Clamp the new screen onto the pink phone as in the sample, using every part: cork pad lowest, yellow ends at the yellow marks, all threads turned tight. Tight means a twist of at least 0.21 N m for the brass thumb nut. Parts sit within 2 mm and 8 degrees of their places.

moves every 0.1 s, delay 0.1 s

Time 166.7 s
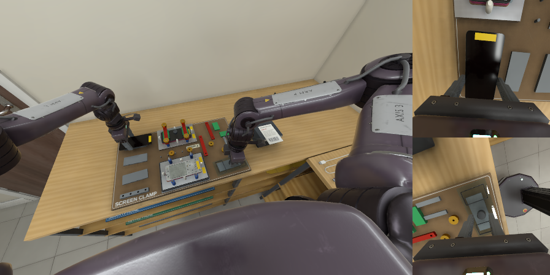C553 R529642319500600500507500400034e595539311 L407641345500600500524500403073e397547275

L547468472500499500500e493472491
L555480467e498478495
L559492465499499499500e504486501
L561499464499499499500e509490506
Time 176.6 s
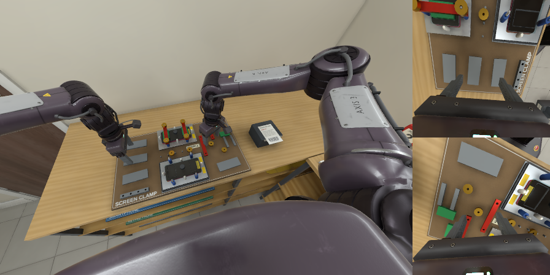C553 R512638351500600500419500441068e574542321 L419629322500600500528500404083e386531261

R540521540500529500500
R531516531501522500500
R520510518501514499500
R509504508501507499500
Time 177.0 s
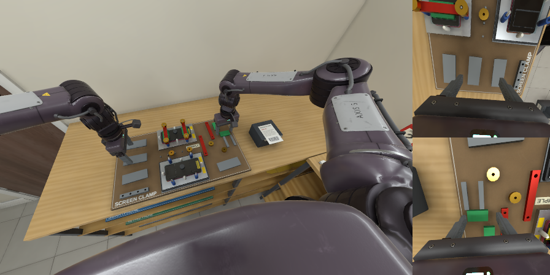C553 R526646365500600499403500474068e577546320 L419628322500600500528500404083e386531261

R502500502
hold
hold
hold
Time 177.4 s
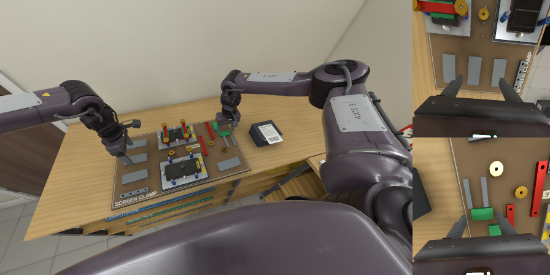C553 R527646366501600500403501475068e577547320 L419628322500600500528500404083e386531261

hold
hold
R499499498
hold
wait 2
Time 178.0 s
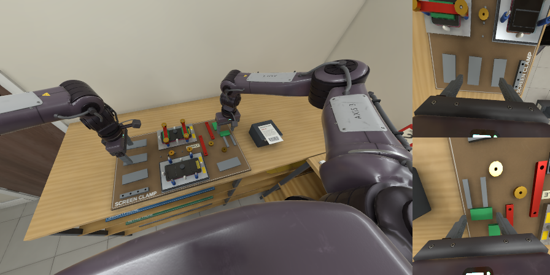C553 R526646366501600500403501475068e577547320 L419628322500600500528500404083e386531261

R500501498
R500503498500500501500
R500507499
R500510499
R500509499
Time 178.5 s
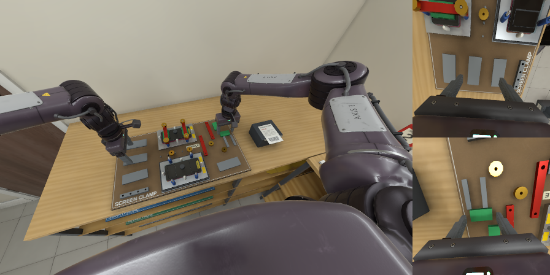C553 R526648366500600500403500475068e576548320 L419628322500600500528500404083e386531261

R500506499
hold
R501500498
R501499498500500500460
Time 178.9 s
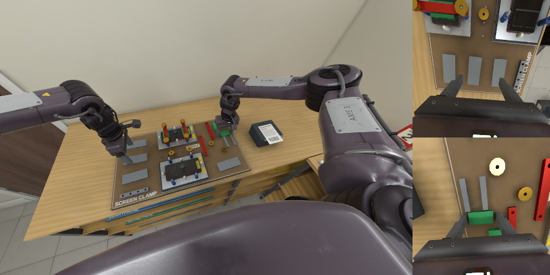C553 R526651366500600500403500475068e576549320 L419628322500600500528500404083e386531261

R501499499500500500460
R500499499500500500460
hold
R500499499500500500460
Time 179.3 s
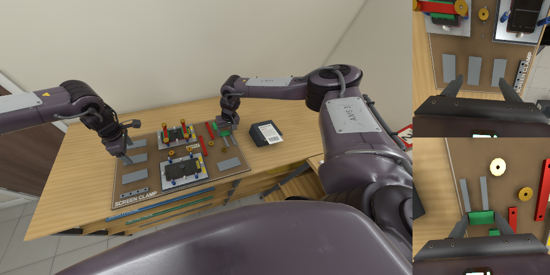C553 R526651366500600500403500475056e576549320 L419628322500600500528500404083e386531261

R500499499500500500490
R500499499500500500490
R501499499500500500490
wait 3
R500499498
hold
hold
